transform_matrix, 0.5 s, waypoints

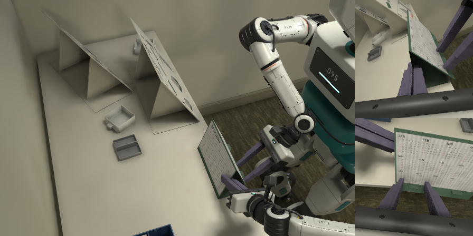R 431 65 57, 64 -4 -76, -5 -100 0, 52. L 514 90 86, 10 -87 -48, -96 5 -29, 1. Camera 851 598 1033, -22 -63 -74, -94 33 0
right matrix: 0.763 -0.055 0.645 0.431 -0.041 -0.998 -0.037 0.065 0.646 0.002 -0.764 0.057; gripper: 0.052
left matrix: -0.278 -0.956 0.096 0.514 -0.488 0.054 -0.871 0.090 0.828 -0.289 -0.481 0.086; gripper: 0.001

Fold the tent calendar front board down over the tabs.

right matrix: 0.768 -0.054 0.639 0.467 -0.042 -0.999 -0.034 0.064 0.640 -0.001 -0.769 0.052
left matrix: -0.274 -0.957 0.094 0.538 -0.489 0.054 -0.871 0.088 0.828 -0.284 -0.483 0.083; gripper: 0.000
